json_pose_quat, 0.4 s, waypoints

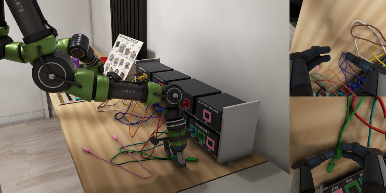R 527 -324 783, 14 29 -95, 10 95 31, 14, tips 0 -15 126, 12 15 130, -12 17 132. L 384 110 896, 2 -2 -100, 87 49 0, 32, tips 0 25 130, 12 -24 131, -12 -24 131. Base. Camera 114 -978 1305, 39 85 -36, 91 -42 0
{"right": {"position": [0.527, -0.324, 0.783], "rotation": [0.060, 0.058, 0.985, 0.153], "gripper": 0.014, "thumb": [0.000, -0.015, 0.126], "index": [0.012, 0.015, 0.130], "middle": [-0.012, 0.017, 0.132]}, "left": {"position": [0.384, 0.110, 0.896], "rotation": [0.014, 0.504, 0.864, -0.006], "gripper": 0.032, "thumb": [0.000, 0.025, 0.130], "index": [0.012, -0.024, 0.131], "middle": [-0.012, -0.024, 0.131]}, "base": [0.000, 0.000, 0.000]}

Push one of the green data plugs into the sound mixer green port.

{"right": {"position": [0.527, -0.324, 0.784], "rotation": [0.043, 0.067, 0.994, 0.080], "gripper": 0.028, "thumb": [0.000, -0.023, 0.128], "index": [0.012, 0.023, 0.130], "middle": [-0.012, 0.023, 0.131]}, "left": {"position": [0.383, 0.110, 0.896]}}
